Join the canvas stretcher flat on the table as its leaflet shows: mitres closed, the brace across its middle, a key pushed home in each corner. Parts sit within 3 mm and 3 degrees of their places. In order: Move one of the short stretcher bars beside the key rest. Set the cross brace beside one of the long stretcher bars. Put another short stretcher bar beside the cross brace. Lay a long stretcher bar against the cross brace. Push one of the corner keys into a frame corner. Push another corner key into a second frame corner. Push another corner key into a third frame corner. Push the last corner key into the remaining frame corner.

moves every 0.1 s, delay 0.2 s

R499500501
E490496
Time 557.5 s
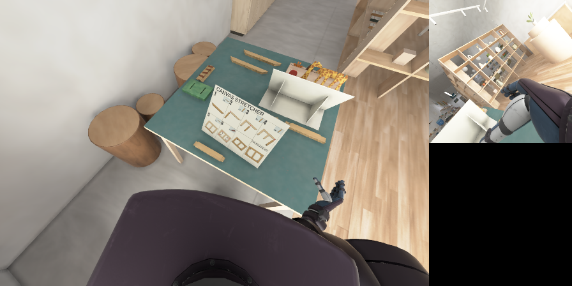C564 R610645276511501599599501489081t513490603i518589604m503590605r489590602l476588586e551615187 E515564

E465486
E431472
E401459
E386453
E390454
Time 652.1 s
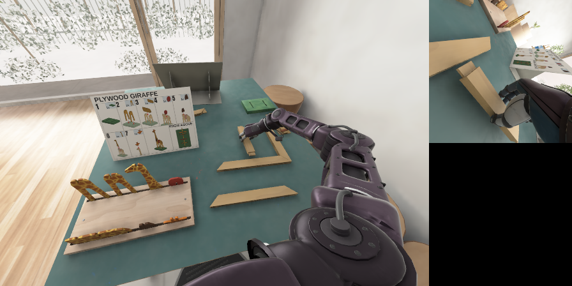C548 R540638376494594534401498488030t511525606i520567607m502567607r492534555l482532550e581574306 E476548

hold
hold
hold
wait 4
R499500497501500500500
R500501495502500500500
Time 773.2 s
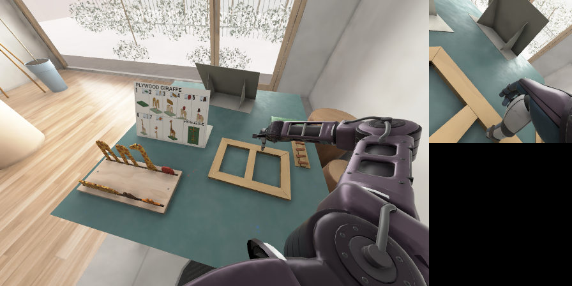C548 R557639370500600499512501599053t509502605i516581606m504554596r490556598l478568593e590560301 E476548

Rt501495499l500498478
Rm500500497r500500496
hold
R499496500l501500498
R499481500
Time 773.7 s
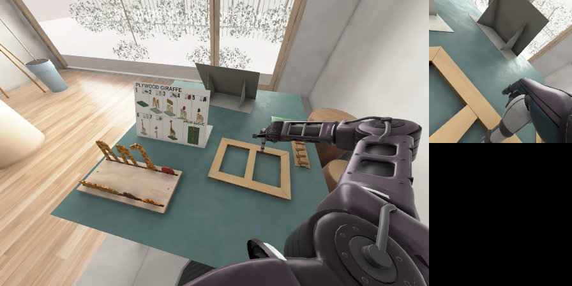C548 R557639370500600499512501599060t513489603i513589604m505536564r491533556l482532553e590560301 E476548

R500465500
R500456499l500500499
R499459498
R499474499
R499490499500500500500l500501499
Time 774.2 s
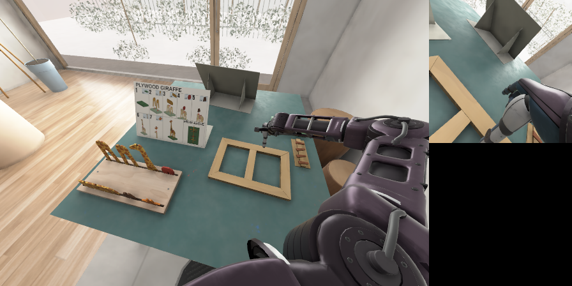C548 R557628370500600499513501599061t513489603i513589604m505537563r491534555l482532551e593558298 E476548

hold
hold
hold
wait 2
R499500500
hold
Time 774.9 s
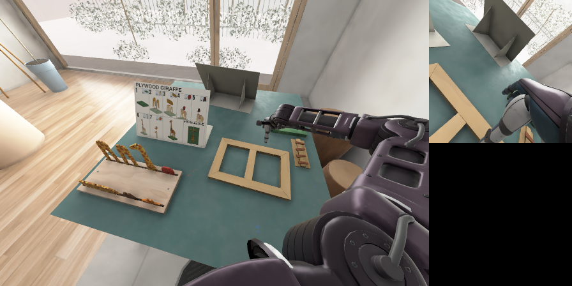C548 R557622370500600499513501599061t513489603i513589604m505537563r491534555l482533550e594557296 E476548

R499500500
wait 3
R497500499500501502500
R494500499499504506500
R490501498498507511500
R485501498497510517500
R479501499496514524500
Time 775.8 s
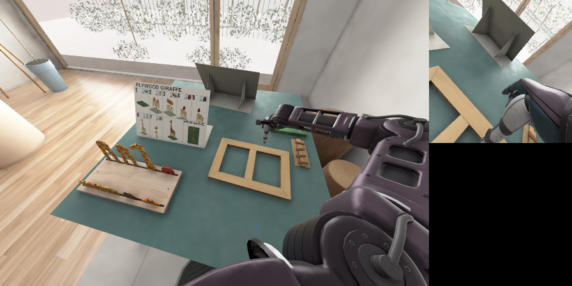C548 R556622370494600498516503599061t513489603i513589604m505537563r491534555l482533550e594557296 E476548

R475499500494518530500
R472496501492523535500
R470491505490527541500
R471485509489531545500
R474479514487536549500
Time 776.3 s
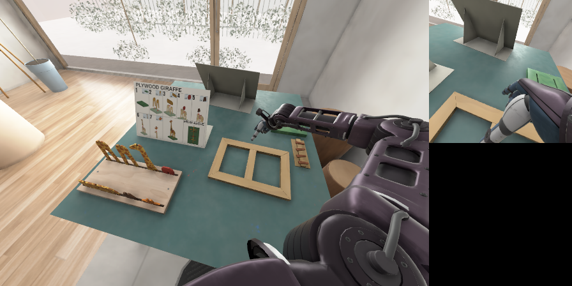C548 R543621370448586497538526589061t513489603i513589604m505537563r491534555l482533550e594557297 E476548

R479474519484540553500
R488471526482544557500
R499469531480546560500
R512469535478549563500
R527472537477550565500
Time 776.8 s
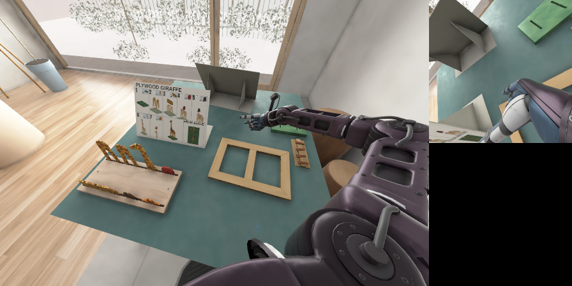C548 R532608381409519536535582546061t513489603i513589604m505537563r491534555l482533550e593559297 E476548

R540479536477551567500
R551489531477552568500
R560499525478553569500e500510499
R565509517480553568500e500506499
R566517508482553567500e500507498
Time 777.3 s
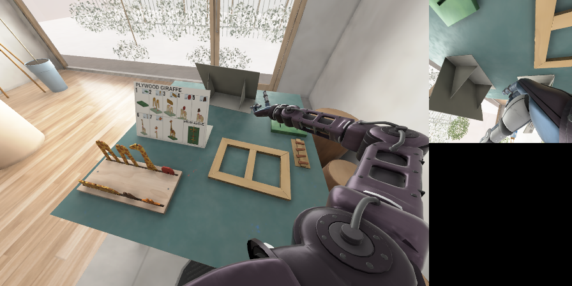C548 R552596401482475595450586513061t513489603i513589604m505537563r491534555l482533550e593563297 E476548

R563527497484553565500e500507499
R558534488487552561500e500507498
R550537481489551556500e500507498
R542538475491549552500
R532537472492547547500
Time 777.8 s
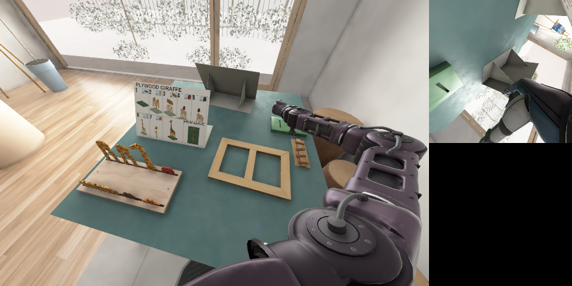C548 R587610401564534569425513564061t513489603i513589604m505537563r491534555l482533550e593566297 E476548

R525534470493545541500
R517531470493541536500
R511526472494536530500
R507522475495531524500
R504517480496525519500e500506498
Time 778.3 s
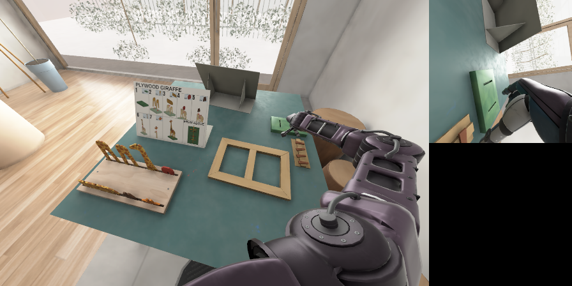C548 R600629386550586512492490599061t513489603i513589604m505537563r491534555l482533550e593568296 E476548

R502512484497520514500
R500507489498513510500
R499503494499507505500
hold
hold
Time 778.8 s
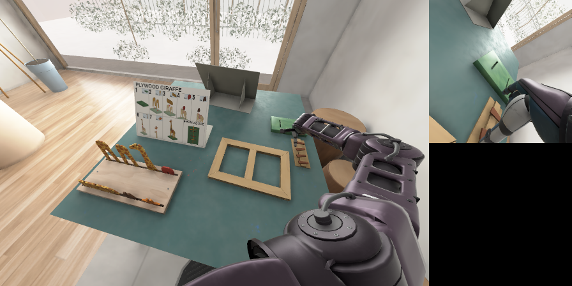C548 R601637377525597494529498596061t513489603i513589604m505537563r491534555l482533550e593570295 E476548

hold
R513502501t500509501i500492501
R527506503t500512501i500489501
R536509504t500514501i500487501
R535509504t500512500i500488500
R531509504500500499500t500512500i500487500
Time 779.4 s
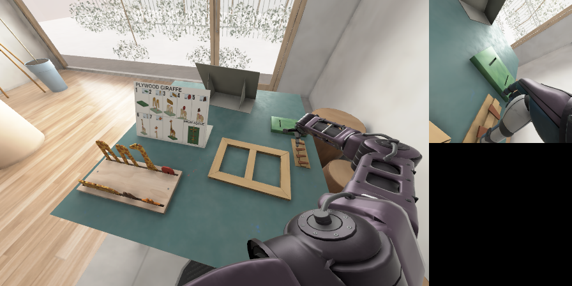C548 R607638377525597493530499595050t513496604i513581605m505537563r491534555l482533550e593571295 E476548

R525509503t500513500i500488500
R515506501t500512500i500488500
Rt500510500i500495500
Rt500503500i500495500
Rt500503500i500497500
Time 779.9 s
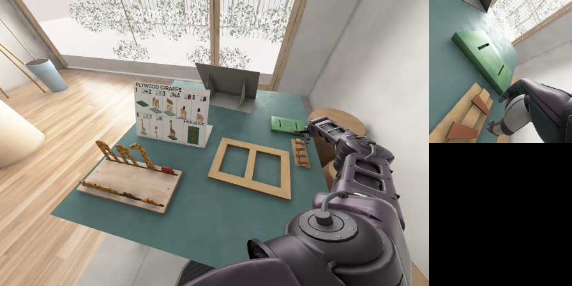C548 R621643379525597493530500595022t513515605i513563605m505536563r491534555l482533550e587576299 E476548

Rt500502499i500495499
Rt501511497i502487497m500500498r500500498l500500498
Rt500504499i500496499m500500499r501500500l501500500
Rt501508498i501492498m500500498r500500498l500500498
Rt499495502i498507502m500500501r500500501l500500501
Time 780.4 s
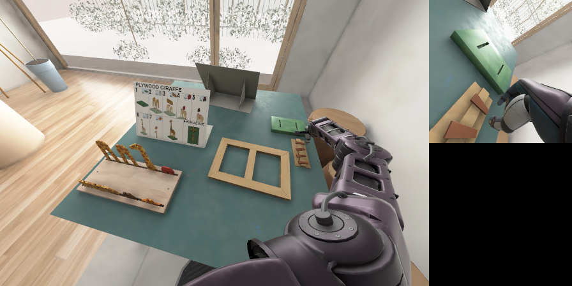C548 R621643379525596493530499595011t513522604i513555605m505536562r491534555l482533550e587576299 E476548

hold
hold
Ri500503500
Rt500499500
R500499499504499499500
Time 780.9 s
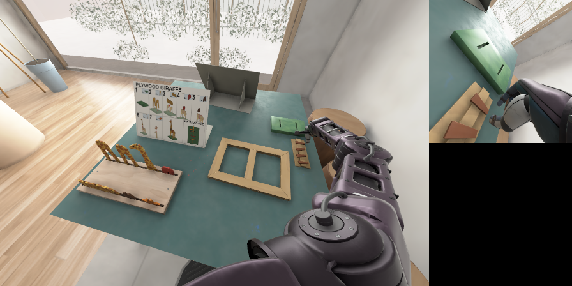C548 R621643379525596493530499595012t513522605i512557606m505536562r492534555l482533550e587576299 E476548

R503499500511497496500
R505500501516495494500
R505501501519494494500
R503503502517495495500
R501507501513496497500
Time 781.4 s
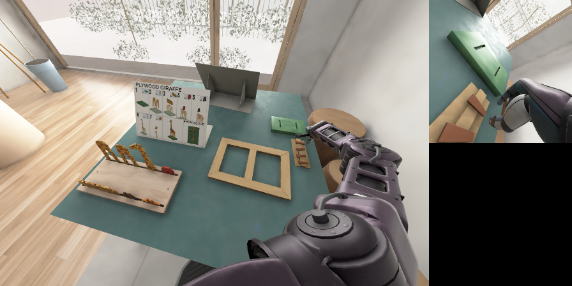C548 R623643380530595505527486595013t512521605i513558605m505536562r492534555l482533550e591576296 E476548

R499510501508498498500
R497511500
R495507501
R495503501500500500500
R495500500
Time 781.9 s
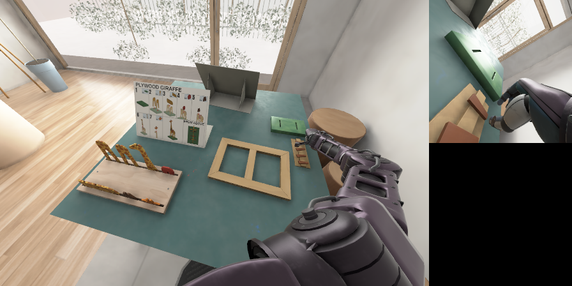C548 R623646382534591525520467592013t512521605i513558605m505536562r492534555l482533550e591581292 E476548

R495499500
R495499500
hold
R499496499
R502489498
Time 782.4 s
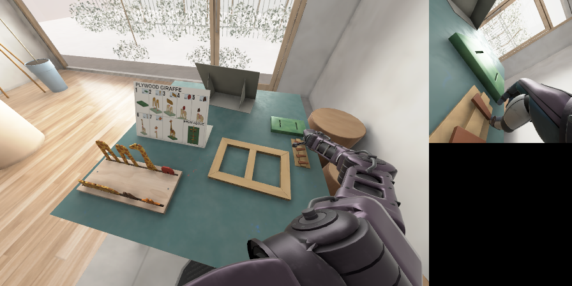C548 R622647383534591525520467592013t512521605i513558605m505536562r492534555l482533550e590582293 E476548

R502486497497501501500
R500488496493502502500
R498492496488503504500
R497496495485504505500
R497497495484505505500
